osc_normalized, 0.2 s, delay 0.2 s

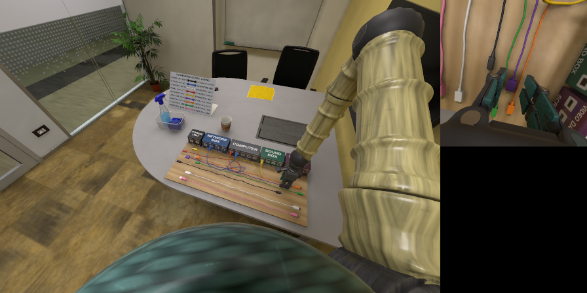R 525 -446 55, 0 0 -100, 88 -47 0, 37. Camera 128 -12 887, 65 -10 -75, -15 -99 0

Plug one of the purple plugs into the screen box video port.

[-0.009, -0.004, -0.017, 0.000, 0.000, 0.000, 0.44]
